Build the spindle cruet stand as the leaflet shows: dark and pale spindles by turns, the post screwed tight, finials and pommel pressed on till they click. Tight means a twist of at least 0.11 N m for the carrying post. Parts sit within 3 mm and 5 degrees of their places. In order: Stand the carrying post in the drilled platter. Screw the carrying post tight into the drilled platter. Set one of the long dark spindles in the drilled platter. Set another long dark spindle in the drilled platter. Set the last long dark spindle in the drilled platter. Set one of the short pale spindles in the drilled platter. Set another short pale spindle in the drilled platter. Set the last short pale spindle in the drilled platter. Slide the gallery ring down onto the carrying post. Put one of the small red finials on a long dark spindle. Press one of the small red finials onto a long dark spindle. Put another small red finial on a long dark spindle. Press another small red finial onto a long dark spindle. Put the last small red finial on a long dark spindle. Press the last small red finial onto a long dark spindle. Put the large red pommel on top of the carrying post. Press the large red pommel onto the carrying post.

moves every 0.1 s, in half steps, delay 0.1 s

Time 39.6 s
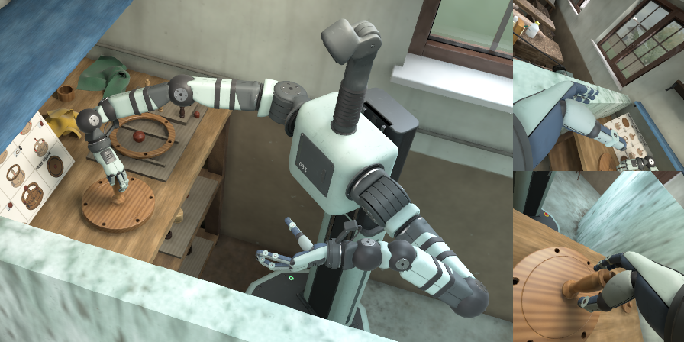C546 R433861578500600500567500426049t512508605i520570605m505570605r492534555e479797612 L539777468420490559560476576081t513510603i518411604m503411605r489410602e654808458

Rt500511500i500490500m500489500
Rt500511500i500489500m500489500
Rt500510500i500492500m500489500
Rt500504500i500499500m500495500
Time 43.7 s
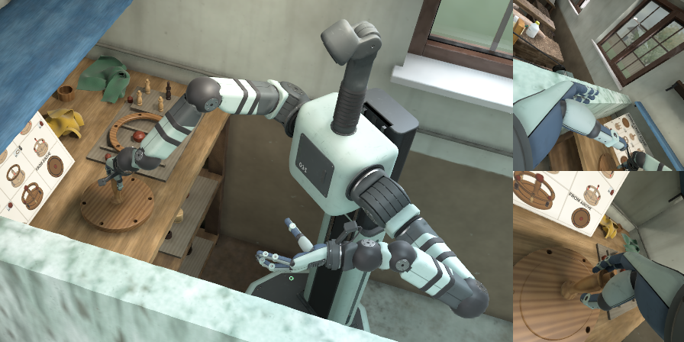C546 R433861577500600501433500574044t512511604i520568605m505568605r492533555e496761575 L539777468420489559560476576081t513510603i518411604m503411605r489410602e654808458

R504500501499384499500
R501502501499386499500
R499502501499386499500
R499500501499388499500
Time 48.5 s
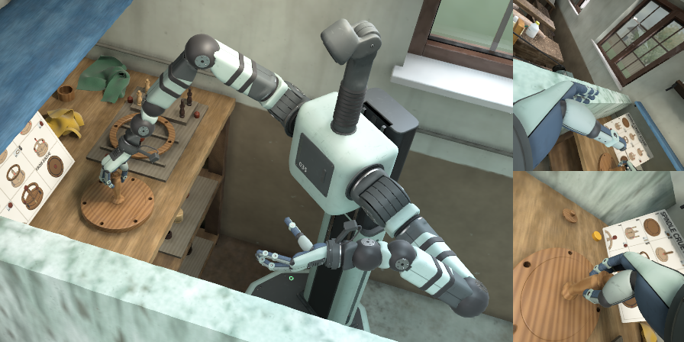C546 R433861577501600500405501467021t512522604i521555606m505556606r492535547e494754595 L539777468420490559560476576081t513510603i518411604m503411605r489410602e654808458

R504498498501612501500
R503498500501614501500
R503496500501618501500
R503496500501620501500
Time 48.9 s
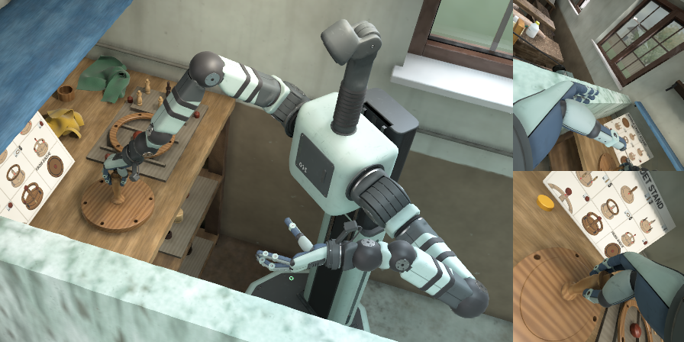C546 R433861577500600500412500548021t512521605i520555606m505556606r492536546e496759578 L539777468420490559560476576081t513510603i518411604m503411605r489410602e654808458

R504496498500614500500t502516495i498491497m500491496
R507496498500576500500t501506499i499497499m500497499
R507496498500532500500t501500500i500501500m500501500
R506496500t500499500
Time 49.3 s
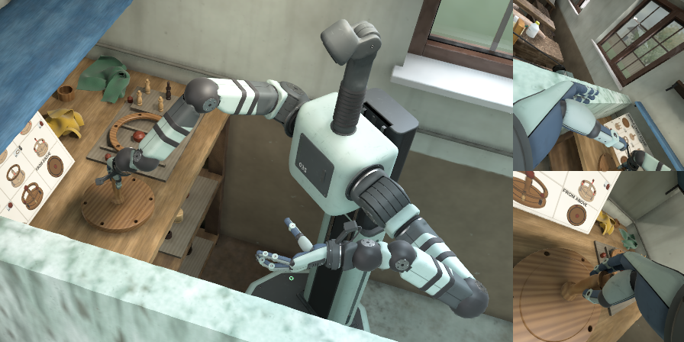C546 R433861578500600500460500592023t512521605i520555606m506557606r492536546e494768572 L539777468420490559560476576081t513510603i518411604m503411605r489410602e654808458

Ri500501500
Rt500499500m500500499
Rt500497500i500502500m500502500
Rt500494500i500506499m500506499r500499502
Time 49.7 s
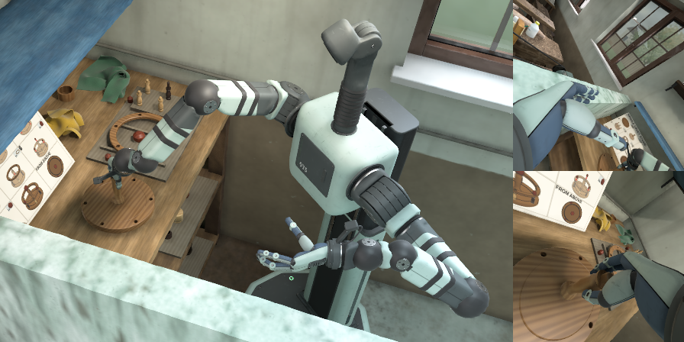C546 R433861577500600500461500592026t513519605i520558606m506559606r492536546e494769571 L539777468420489559560476576081t513510603i518411604m503411605r489410602e654808458

Rt500495500i499507499m500507499r500498505
Rt500497500m500504500r500498506
R500500503500494500500t500500499i500501500m499500500r500499505
R499500504500456500500t500497500i500502500m500502500r500500504
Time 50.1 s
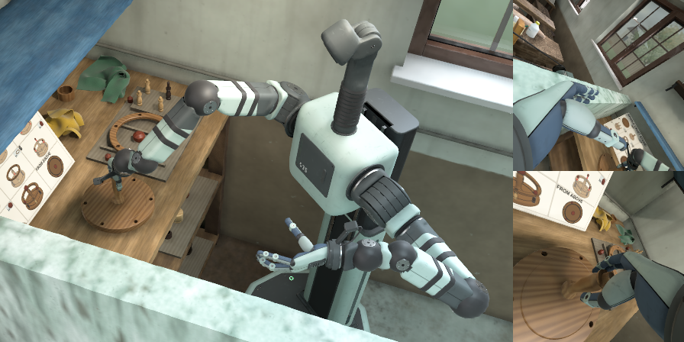C546 R434861577500600500460500592038t512515605i520565605m506565605r492534552e494769571 L539777468420489559560476576081t513510603i518411604m503411605r489410602e654808458

R499500504499412499500t500494500i500505500m500505500
R502498504499388499500r500500502
R503500503499382499500
R501500501499384499500
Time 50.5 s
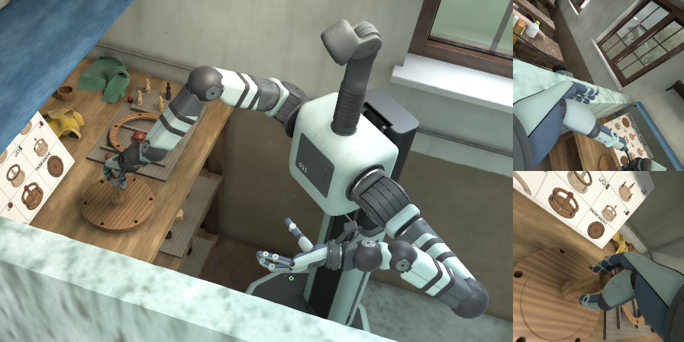C546 R433861577501600500413500549047t512510604i520569605m505569605r492534555e496757581 L539777468420489559560476576081t513510603i518411604m503411605r489410602e654808458

R501502501499386499500m500501500
R500502503499388499500
R500500503497388500500
R499498501497386500500
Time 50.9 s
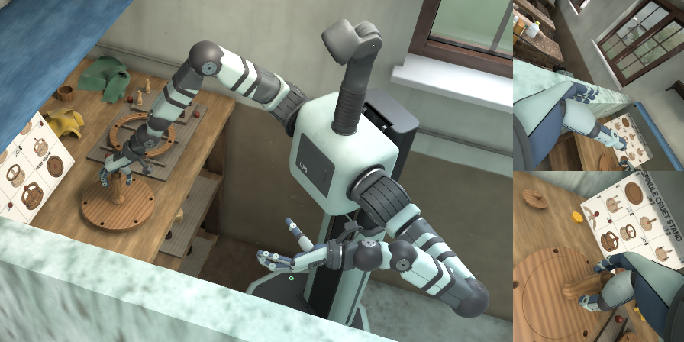C546 R434861577501600501405501469048t512509604i520570605m505570605r492534555e493754599 L539777468420489559560476576081t513510603i518411604m503411605r489410602e654808458

R500498503499382499500
R500500503500382500500
R500500503499382499500t500501500i500499500m500499500
R502500504499386499500t500502500
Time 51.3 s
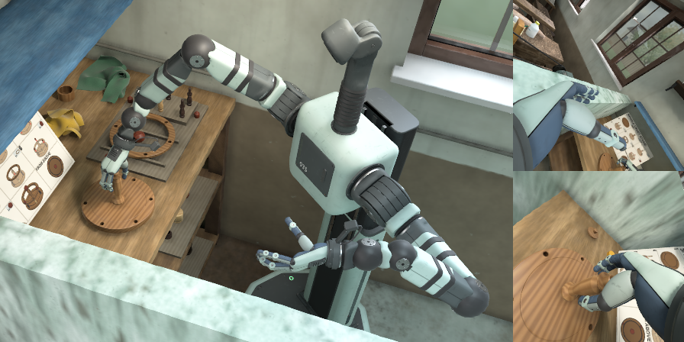C546 R433861577500600500461500408049t512509604i520570605m505570605r492534555e486766610 L539777468420490559560476576081t513510603i518411604m503411605r489410602e654808458

R503500503499390499500t501508499i500496500m500496499r500500499
R503500503501400499500t500503500i500497500m500497500r500499500
R503500506503410500500i500499500m500499500r500500501e481614512
R502500507501420501500t500506500i500497500m500497500r500500499e489594500
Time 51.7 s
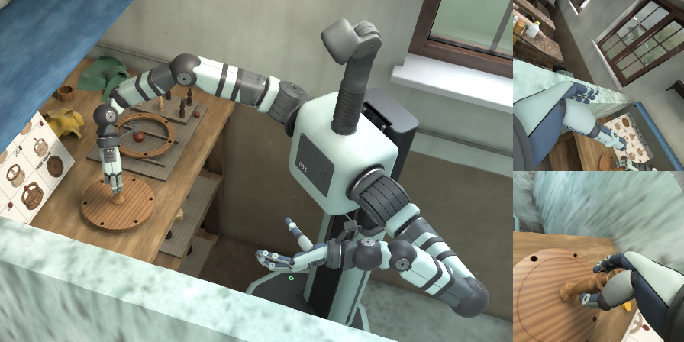C546 R433861577500600500537500407041t513513604i520566605m505567605r492533555e480788613 L539777468420490559560476576081t513510603i518411604m503411605r489410602e654808458

R503496506499438499500t500501500i500499500m500499500r500501500e493558490
R506496503500470497500t500503500i500498500m500498500
R506496500t500498500r500500501
R503496500500498500500
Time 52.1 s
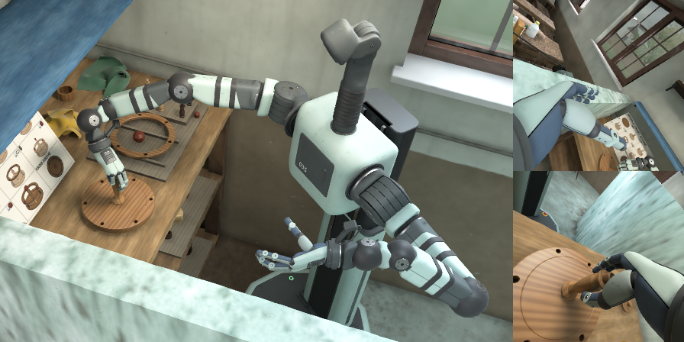C546 R433861578500600500567500426037t513516604i520565605m505565605r492534555e479795612 L539777468420490559560476576081t513510603i518411604m503411605r489410602e654808458

hold
hold
Rt500503500i500498500m500497500
Rt500506500i500494500m500494500
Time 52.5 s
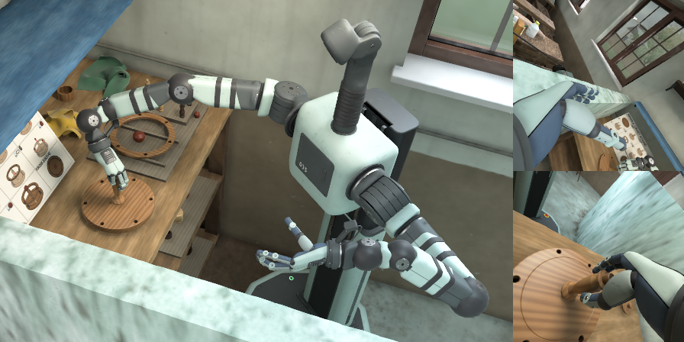C546 R433861578500600500568500426038t513514604i520564605m505565605r492534556e479796612 L539777468420490559560476576081t513510603i518411604m503411605r489410602e654808458

Rt500510500i500491500m500491500
Ri500492500m500493500
Rt500504499i500499499m500498499r500500499
Rt501510497i499498499m500497498r500500497
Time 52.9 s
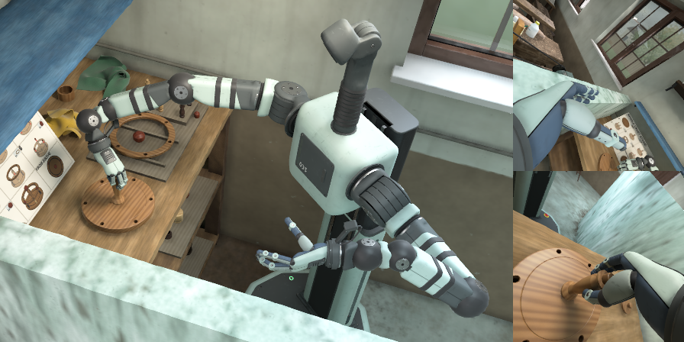C546 R433861578500600500568500426024t513520605i520557605m505557605r492534556e479796612 L539777468420490559560476576081t513510603i518411604m503411605r489410602e654808458

Rt502518494i499494498m500494497
Ri499493498m500493497
R504498498500518500500t501518495i499491498m500491497r500500498
R506500497501554501500r500500498
